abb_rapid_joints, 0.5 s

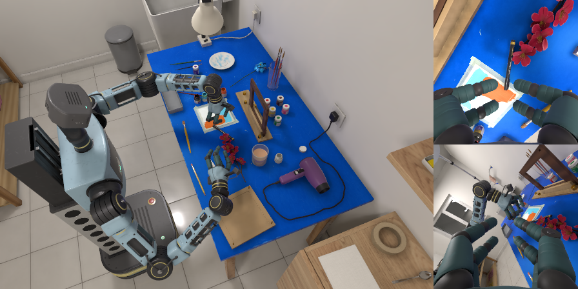R joints 17 41 -6 109 117 -57 88, 505 -135 187, 34 94 0, 53 -19 -82, 26, tips 19 -21 131, 19 21 131, -19 21 131, -19 -21 131. L joints 87 16 -73 59 79 -95 75, 605 93 93, 8 -7 -99, -83 -55 -3, 20, tips 19 18 109, 19 -18 109, -19 -18 109, -19 19 109. Torso joints 525. Base. Camera 304 -738 1185, 18 53 -83, 93 -38 -5
T_ROB_R: MoveAbsJ [16.5,40.5,-5.6,109.4,116.7,-56.6,88.2], vmax, fine, tool0;
T_ROB_R: g_MoveTo 25.6;
T_ROB_R: Set_thumb [18.6,-21.0,130.7];
T_ROB_R: Set_index [18.6,20.7,130.7];
T_ROB_R: Set_middle [-18.6,21.4,131.1];
T_ROB_R: Set_ring [-18.6,-21.3,131.1];
T_ROB_L: MoveAbsJ [86.9,15.9,-73.4,58.6,78.7,-95.5,74.7], vmax, fine, tool0;
T_ROB_L: g_MoveTo 20.0;
T_ROB_L: Set_thumb [18.6,18.0,108.7];
T_ROB_L: Set_index [18.6,-18.2,109.1];
T_ROB_L: Set_middle [-18.6,-18.1,109.0];
T_ROB_L: Set_ring [-18.6,18.6,108.7];
Set_torso [525.0];
Set_base [0.0,0.0,0.0];

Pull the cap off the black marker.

T_ROB_R: MoveAbsJ [15.6,41.4,-3.0,108.0,119.0,-59.0,86.7], vmax, fine, tool0;
T_ROB_R: Set_thumb [18.6,-21.4,130.7];
T_ROB_R: Set_index [18.6,21.2,130.8];
T_ROB_R: Set_middle [-18.6,21.8,131.1];
T_ROB_R: Set_ring [-18.6,-21.7,131.1];
T_ROB_L: MoveAbsJ [84.7,10.9,-78.7,50.2,79.4,-94.3,64.5], vmax, fine, tool0;
T_ROB_L: g_MoveTo 20.2;
T_ROB_L: Set_thumb [18.6,18.5,108.8];
T_ROB_L: Set_index [18.6,-18.7,109.2];
T_ROB_L: Set_middle [-18.6,-18.9,109.2];
T_ROB_L: Set_ring [-18.6,19.0,108.7];
